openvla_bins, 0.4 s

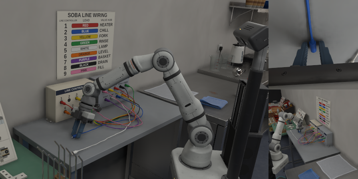R -278 214 1392, -33 94 -2, 79 26 -56, 23. Base. Camera 681, 9 -94 -32

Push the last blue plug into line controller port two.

128 128 128 128 128 128 1 128 128 128
